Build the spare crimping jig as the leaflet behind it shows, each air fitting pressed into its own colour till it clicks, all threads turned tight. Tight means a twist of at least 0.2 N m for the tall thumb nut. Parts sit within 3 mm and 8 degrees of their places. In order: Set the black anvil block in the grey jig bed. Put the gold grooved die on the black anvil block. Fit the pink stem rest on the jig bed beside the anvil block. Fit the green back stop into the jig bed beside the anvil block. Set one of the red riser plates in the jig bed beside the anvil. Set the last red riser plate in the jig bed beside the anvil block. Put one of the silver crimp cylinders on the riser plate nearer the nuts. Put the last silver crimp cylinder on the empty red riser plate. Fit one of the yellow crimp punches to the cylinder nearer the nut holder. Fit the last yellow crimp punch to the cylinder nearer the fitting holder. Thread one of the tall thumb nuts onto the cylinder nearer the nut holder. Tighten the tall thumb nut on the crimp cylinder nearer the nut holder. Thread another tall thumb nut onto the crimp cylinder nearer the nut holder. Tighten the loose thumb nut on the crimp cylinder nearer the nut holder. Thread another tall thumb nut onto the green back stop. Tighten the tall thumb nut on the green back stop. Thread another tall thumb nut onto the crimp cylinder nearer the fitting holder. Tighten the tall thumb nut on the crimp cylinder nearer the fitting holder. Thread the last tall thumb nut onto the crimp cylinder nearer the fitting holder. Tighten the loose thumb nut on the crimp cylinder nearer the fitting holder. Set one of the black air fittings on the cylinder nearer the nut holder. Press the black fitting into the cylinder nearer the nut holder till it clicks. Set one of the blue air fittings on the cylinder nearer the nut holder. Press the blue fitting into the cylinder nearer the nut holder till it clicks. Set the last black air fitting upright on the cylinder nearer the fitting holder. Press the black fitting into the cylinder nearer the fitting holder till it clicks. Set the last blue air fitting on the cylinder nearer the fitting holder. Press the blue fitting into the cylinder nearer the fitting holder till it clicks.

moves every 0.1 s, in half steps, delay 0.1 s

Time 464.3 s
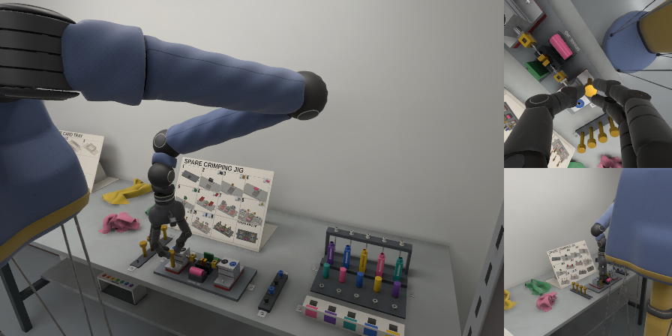C522 R429659469500600499406500467010t500484676i515517677m485517677e528534456

R499498498500602500500
R499498498500600500500e508504484
R499498498500602500500
R497498500500604500500
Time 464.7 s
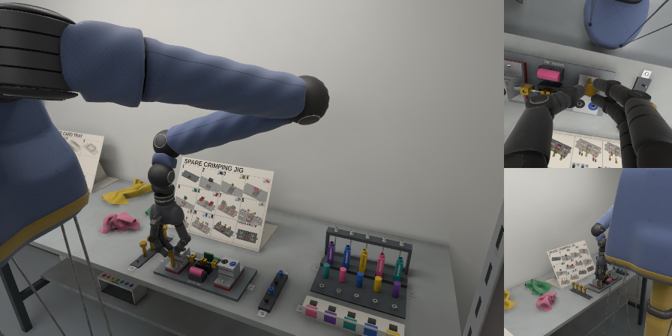C522 R429659469500600499408500538010t500484676i515517677m485516677e529536454

R497498500500602500500e507508482
R500498500502598499500
R500498500502598499500
R500498500502600499500e506506485
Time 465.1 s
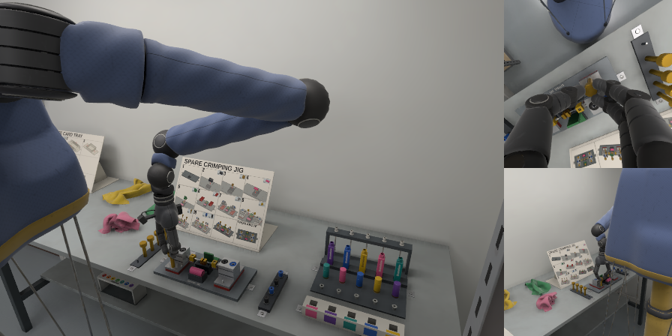C522 R429659468500600499456501590010t500484676i515516677m485517677e529538453

R501500502500598500500t500524488i500483493m500478491
R504500502500574500500t500521490i500486494
R507504500500538497500t500516493i500489495m500483494
R508506497500512497500m500484494
